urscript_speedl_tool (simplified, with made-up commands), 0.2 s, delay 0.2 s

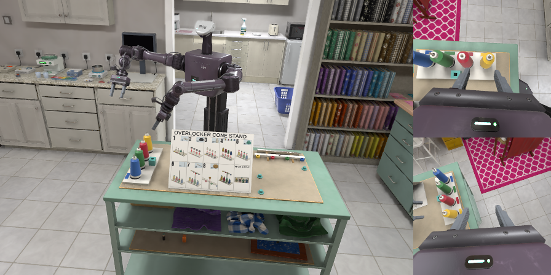R -527 649 1762, -18 82 -54, -95 0 32, 61. L -275 783 1632, -51 86 8, 13 -2 99, 56. Base. Camera 1808, 2 46 89, 100 -4 0

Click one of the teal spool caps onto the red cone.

right: speedl(in_tool([0.000, 0.000, 0.000, 0.00, 0.00, 0.00]), a=5)
right: rq_move(113)
left: speedl(in_tool([-0.118, -0.098, -0.181, 0.12, 0.05, -0.38]), a=5)
left: rq_move(177)
set_base([0.000, 0.000, 0.00])
